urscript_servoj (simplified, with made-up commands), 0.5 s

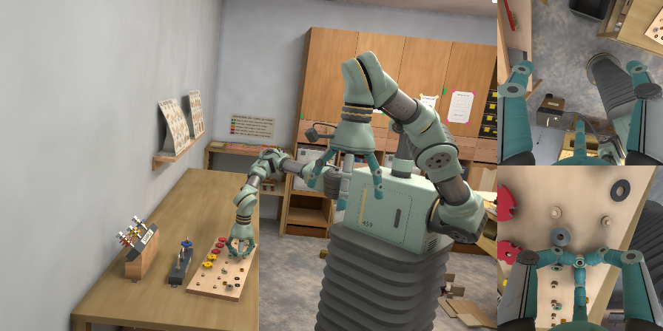R joints 75 100 -103 127 -128 78 82, 243 -484 18, 0 0 -100, -28 96 0, 15, tips 0 -16 131, 14 8 131, -13 8 131. L joints 132 -1 -129 24 -103 153 -133, 562 113 503, 0 0 -100, 0 -100 0, 142, tips 0 82 147, 71 -41 147, -71 -41 147. Torso joints 409. Base. Camera 1254 513 711, -69 -69 -22, -72 69 10
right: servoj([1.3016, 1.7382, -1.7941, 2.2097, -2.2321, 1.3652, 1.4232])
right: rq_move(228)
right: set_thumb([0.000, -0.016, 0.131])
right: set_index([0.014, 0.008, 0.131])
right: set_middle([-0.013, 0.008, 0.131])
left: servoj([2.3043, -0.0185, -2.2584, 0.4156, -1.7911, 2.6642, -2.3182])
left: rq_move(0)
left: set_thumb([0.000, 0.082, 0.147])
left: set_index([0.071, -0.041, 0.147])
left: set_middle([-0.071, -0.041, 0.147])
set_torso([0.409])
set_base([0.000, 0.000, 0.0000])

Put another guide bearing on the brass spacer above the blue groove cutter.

right: servoj([1.3699, 1.7468, -1.5167, 2.1230, -2.1457, 1.7175, 1.3237])
right: rq_move(255)
right: set_thumb([0.000, -0.008, 0.126])
right: set_index([0.002, 0.001, 0.123])
right: set_middle([-0.003, 0.001, 0.123])
left: servoj([2.3019, -0.0218, -2.2638, 0.4077, -1.7926, 2.6700, -2.3274])
set_base([0.000, 0.000, -0.0001])
